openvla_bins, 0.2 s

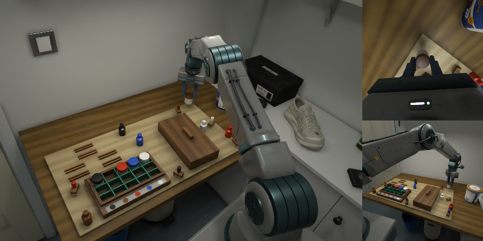R 37 -114 1213, -9 75 65, 97 22 -13, 35. Base. Camera 787, 9 -75 -65

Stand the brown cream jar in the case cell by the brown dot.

115 125 94 128 128 128 72 128 128 128
